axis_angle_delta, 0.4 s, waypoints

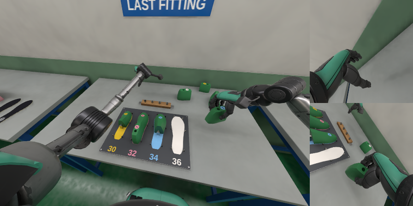R 467 -193 998, 0 0 -100, 84 54 0, 36, tips 16 19 124, 21 70 126, 4 69 126, -12 67 122, -28 66 109. L 732 252 965, 23 43 -87, -94 -14 -31, 85, tips 15 3 125, 21 -97 125, 4 -97 125, -12 -97 122, -28 -97 105. Base. Camera 116 16 1354, 70 15 -69, 19 -98 -1

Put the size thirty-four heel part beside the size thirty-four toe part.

right position: -5.4 10.7 0.3; rotation: 0.02 0.00 1.00 25.5; gripper: 2.1; thumb: 0.0 3.0 -0.8; index: -0.1 -1.8 -0.5; middle: 0.0 -0.8 -0.3; ring: 0.0 -0.4 -0.1; little: 0.0 0.0 0.0
left position: 0.0 0.0 0.0; gripper: 8.5; thumb: 0.0 0.1 0.0; index: 0.0 0.0 0.0; middle: 0.0 0.0 0.0; ring: 0.0 0.0 0.0; little: 0.0 -0.1 0.0
base: 0.0 0.0 0.0
